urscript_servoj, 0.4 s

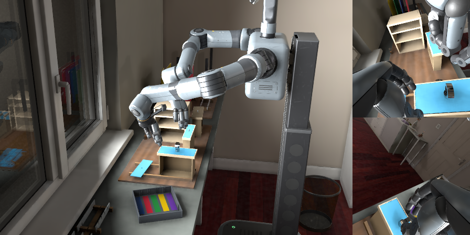R joints 87 25 -86 99 112 -42 -38, 393 194 237, -2 5 -100, -45 89 5, 25, tips 17 26 124, 25 67 125, 6 67 125, -13 40 66. L joints 59 76 -75 100 120 -60 -42, 482 251 175, -36 5 -93, -30 94 17, 39, tips 17 -18 124, 26 -73 125, 6 -74 125, -13 -41 66. Torso joints 721. Base. Camera 99 1905 967, 17 -91 -37, -98 -18 1
servoj([1.5266, 0.4330, -1.5023, 1.7313, 1.9487, -0.7358, -0.6704]) # right
rq_move(190) # right
set_thumb([0.017, 0.026, 0.124]) # right
set_index([0.025, 0.067, 0.125]) # right
set_middle([0.006, 0.067, 0.125]) # right
set_ring([-0.013, 0.040, 0.066]) # right
servoj([1.0283, 1.3257, -1.3098, 1.7460, 2.0993, -1.0437, -0.7340]) # left
rq_move(151) # left
set_thumb([0.017, -0.018, 0.124]) # left
set_index([0.026, -0.073, 0.125]) # left
set_middle([0.006, -0.074, 0.125]) # left
set_ring([-0.013, -0.041, 0.066]) # left
set_torso([0.721])
set_base([0.000, 0.000, 0.0000])

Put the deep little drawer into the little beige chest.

servoj([1.4719, 0.8110, -1.5879, 2.1138, 1.8872, -0.5407, -0.6018]) # right
rq_move(189) # right
servoj([1.1063, 1.4476, -1.4331, 1.9191, 1.8372, -0.9498, -0.0875]) # left
rq_move(172) # left
set_thumb([0.017, -0.022, 0.123]) # left
set_index([0.026, -0.071, 0.124]) # left
set_middle([0.006, -0.071, 0.124]) # left
set_torso([0.719])
set_base([0.000, 0.000, 0.0001])
